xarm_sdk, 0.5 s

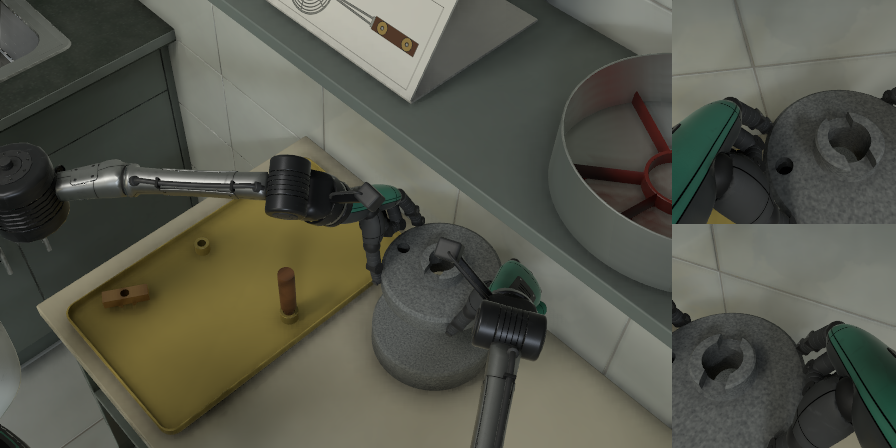R 618 -317 174, 8 48 -87, 99 -17 0, 63, tips 4 -3 124, 10 106 122, 7 45 63, -10 43 56, -22 42 51. L 630 -201 173, 2 -49 -87, -100 -6 1, 60, tips 1 2 123, 10 -102 124, 7 -45 63, -10 -43 56, -22 -42 51. Base. Camera 5 -545 1100, 51 37 -77, 58 -81 -1
right.set_servo_cartesian([618.4, -316.6, 174.2, 179.9, -29.3, 80.3])
right.set_gripper_position(562)
right.move_thumb(3.9, -3.1, 123.7)
right.move_index(10.0, 106.0, 122.4)
right.move_middle(6.7, 44.7, 62.7)
right.move_ring(-10.0, 43.1, 55.9)
right.move_little(-21.8, 41.6, 51.4)
left.set_servo_cartesian([630.0, -201.4, 172.9, 179.3, -29.1, -86.4])
left.set_gripper_position(532)
left.move_thumb(0.5, 1.6, 123.0)
left.move_index(10.3, -101.8, 123.9)
left.move_middle(6.6, -45.2, 62.6)
left.move_ring(-9.7, -43.0, 55.7)
left.move_little(-22.1, -42.0, 50.7)
base.move(0.0, 0.0, 0.0)

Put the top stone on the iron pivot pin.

right.set_servo_cartesian([616.3, -298.5, 158.5, 179.8, -29.9, 83.5])
right.set_gripper_position(431)
right.move_thumb(14.7, 14.0, 126.3)
right.move_index(14.9, 80.0, 127.7)
right.move_middle(6.7, 44.7, 62.6)
right.move_ring(-10.1, 43.4, 55.6)
right.move_little(-21.1, 40.8, 51.5)
left.set_servo_cartesian([621.1, -215.0, 159.1, 179.2, -30.3, -88.9])
left.set_gripper_position(399)
left.move_thumb(15.3, -14.5, 126.8)
left.move_index(15.6, -79.7, 127.7)
left.move_middle(6.6, -45.2, 62.5)
left.move_ring(-9.8, -43.2, 55.6)
left.move_little(-21.8, -42.0, 50.7)
base.move(0.0, 0.1, 0.0)
